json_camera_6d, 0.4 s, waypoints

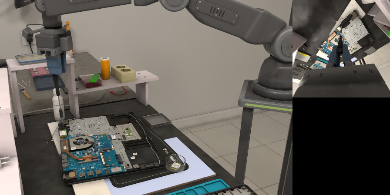R -253 -81 893, 0 93 36, 29 -35 89, 13. Camera 477, 0 -93 -36
{"arm": {"position": [-0.253, -0.081, 0.893], "rotation": [-0.957, -0.103, 0.270, 0.289, -0.347, 0.892], "gripper": 0.013}}

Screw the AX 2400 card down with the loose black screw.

{"arm": {"position": [-0.255, -0.081, 0.894], "rotation": [-0.957, -0.104, 0.270, 0.289, -0.347, 0.892], "gripper": 0.007}}
